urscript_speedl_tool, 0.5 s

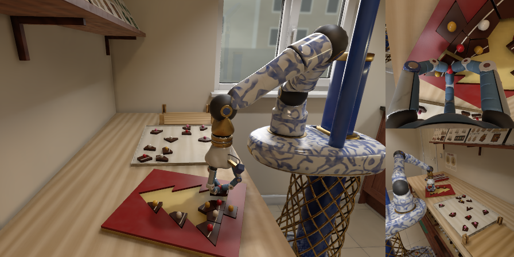R 87 392 593, 1 100 0, -100 1 10, 9, tips 0 -12 132, 11 6 132, -11 6 132. Base. Camera 435, 1 32 95, 100 -2 0

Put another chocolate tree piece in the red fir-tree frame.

speedl(in_tool([0.002, 0.000, 0.033, -0.02, 0.00, -0.02]), a=5)
rq_move(255)
set_thumb([0.000, 0.000, 0.000])
set_index([0.000, 0.000, 0.000])
set_middle([0.000, 0.000, 0.000])
set_base([0.000, 0.000, 0.000])
